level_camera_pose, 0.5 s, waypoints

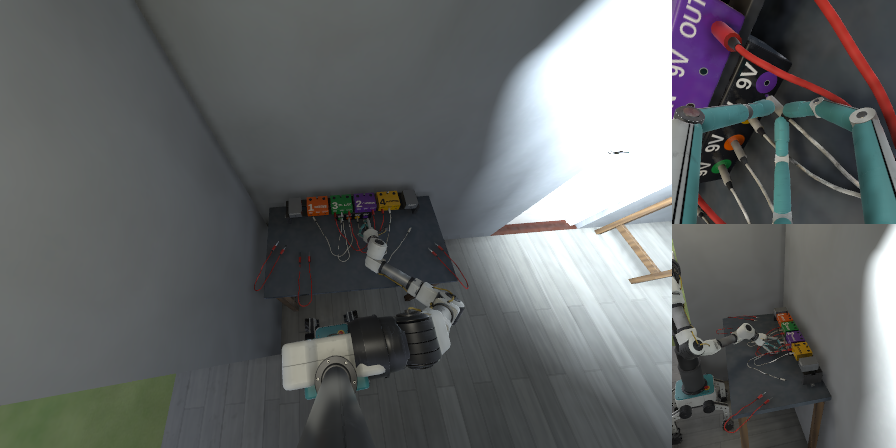R 166 1156 613, -7 63 77, 5 77 -63, 9, tips 0 -18 200, 8 1 197, -6 1 196. Base. Camera 1188, 0 88 47, 100 0 0
R542789403493563577505577437009t500500500i500500500m500500500 B500500500

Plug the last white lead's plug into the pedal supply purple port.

R544790404494564577504577437006i487498495m512499496
